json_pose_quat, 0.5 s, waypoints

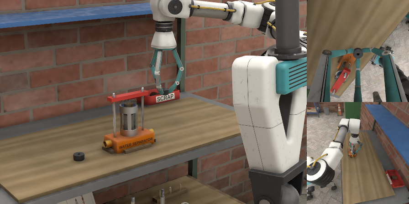R 558 -246 179, 0 1 -100, -98 20 0, 27, tips 0 -20 198, 18 11 199, -17 10 199. Base. Camera -491 1066 637, 61 -74 -29, -77 -64 -1
{"arm": {"position": [0.558, -0.246, 0.179], "rotation": [0.002, -0.631, 0.775, 0.003], "gripper": 0.027, "thumb": [0.000, -0.020, 0.198], "index": [0.018, 0.011, 0.199], "middle": [-0.017, 0.010, 0.199]}, "base": [0.000, 0.000, 0.000]}

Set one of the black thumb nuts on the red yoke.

{"arm": {"position": [0.577, -0.162, 0.230], "rotation": [0.000, -0.872, 0.489, 0.002], "gripper": 0.013, "thumb": [0.000, -0.005, 0.194], "index": [-0.002, -0.001, 0.192], "middle": [0.003, -0.001, 0.191]}}
